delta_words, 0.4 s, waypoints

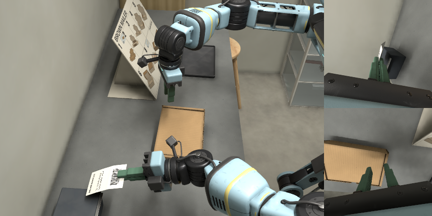R 28 752 905, 0 100 1, -26 -1 97, 30. L -99 758 580, -96 27 9, 27 96 -1, 0. Base. Camera 901, 0 67 74, 100 -1 0

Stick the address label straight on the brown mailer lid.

R right 0 L right 99 up 1 away 118 cw 1 close 1 B500500500
